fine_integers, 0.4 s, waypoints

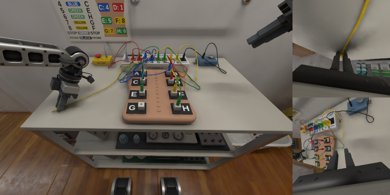R 502 -363 219, 36 44 -82, 13 -90 -42, 20. L 391 343 16, -42 49 -76, -76 -65 0, 10. Base. Head 0 46. Camera 121 0 344, 70 0 -72, 0 -100 0
50164,-36257,21872,-26329,-607,-5301,2049,39128,34276,1577,-24612,11303,9001,1046,0,0,0,-14,8010

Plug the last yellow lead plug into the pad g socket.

50168,-36232,21886,-26335,-607,-5318,2049,38991,33375,5719,-24949,11731,8183,38,1,1,-2,-17,8005
